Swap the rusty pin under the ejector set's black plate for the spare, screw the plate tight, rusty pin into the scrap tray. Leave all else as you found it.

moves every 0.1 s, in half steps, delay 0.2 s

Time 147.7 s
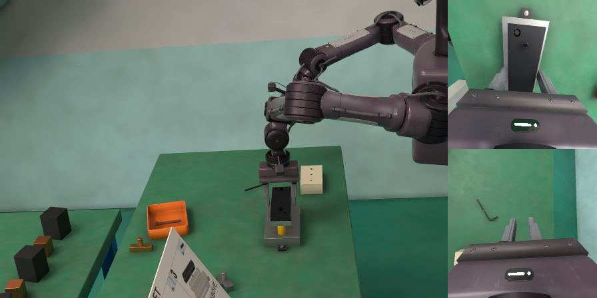C524 R517729789446581523500472596026e620652802 L517746691500600500400500510071e534644626

L505486496
L504464498
L503456502500494500460
L502462511500486500460e505482510
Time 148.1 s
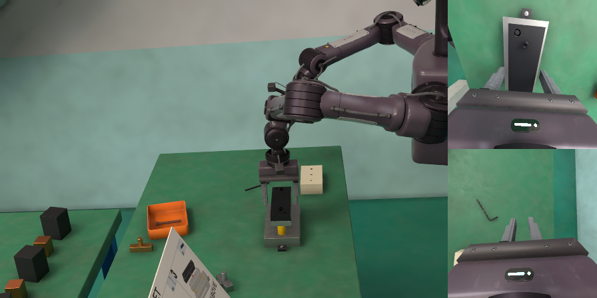C524 R517729789446581523500472596026e620652802 L518744691500600500400500510075e534643626

L503474521500478500460
L505486529500470500500
L507496533500464500460
L504496534500464500460
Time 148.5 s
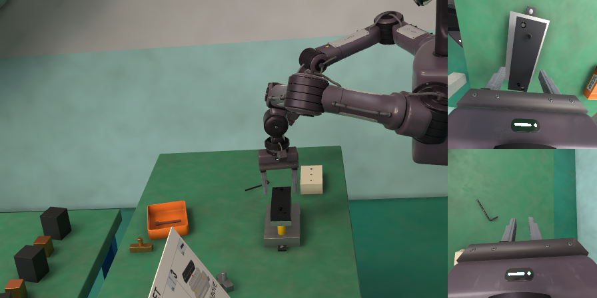C524 R517729789446581523500472596026e620652802 L518737695500600500400500496065e535639627

L505496532500464500471
L505496532500464500500
L504496524500452500500e501508532
L503498509500430500500e504494519
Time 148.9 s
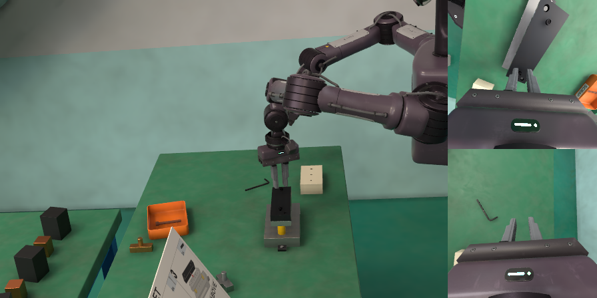C524 R517729789446581523500472596026e620652802 L519736703500600500405500468014e535642633

L503500499500416500500e501500506
L502498497500410500500
L500502496500430500500
L500510496500468500500
